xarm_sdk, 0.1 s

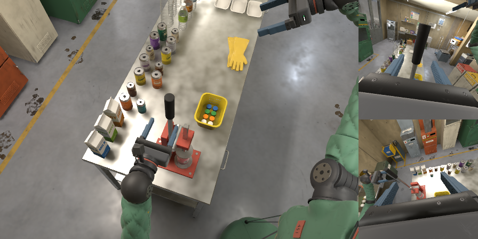R 510 -485 871, 82 15 -55, 11 -99 -10, 110. L 705 -157 659, 0 -100 -6, -100 0 0, 71. Camera 549 170 1410, 14 -43 -89, -94 -33 2
right.set_servo_cartesian([509.8, -485.0, 870.8, -169.5, -55.8, -2.3])
right.set_gripper_position(850)
left.set_servo_cartesian([704.5, -157.3, 659.2, -176.8, -86.4, -93.3])
left.set_gripper_position(548)

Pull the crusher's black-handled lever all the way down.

right.set_servo_cartesian([510.1, -485.9, 870.4, -169.6, -55.8, -2.3])
left.set_servo_cartesian([705.1, -171.2, 686.4, -104.7, -89.9, -165.3])
